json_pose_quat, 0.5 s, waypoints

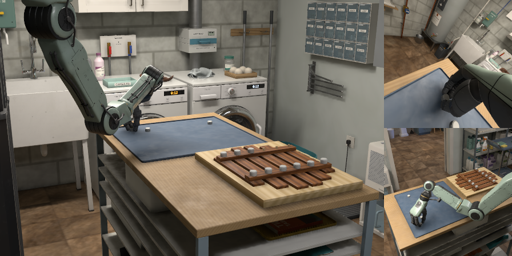R 398 480 23, 1 0 -100, -41 91 0, 14, tips 20 38 149, 31 72 150, 8 71 150, -13 48 78. Base. Camera 27 -1492 568, 30 92 -27, 95 -31 0
{"arm": {"position": [0.398, 0.480, 0.023], "rotation": [0.002, -0.212, 0.977, -0.001], "gripper": 0.014, "thumb": [0.020, 0.038, 0.149], "index": [0.031, 0.072, 0.150], "middle": [0.008, 0.071, 0.150], "ring": [-0.013, 0.048, 0.078]}, "base": [0.000, 0.000, 0.000]}

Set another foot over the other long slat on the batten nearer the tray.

{"arm": {"position": [0.405, 0.473, 0.060], "gripper": 0.000, "thumb": [0.020, 0.049, 0.146], "index": [0.030, 0.068, 0.149], "middle": [0.007, 0.065, 0.148], "ring": [-0.013, 0.048, 0.072]}}
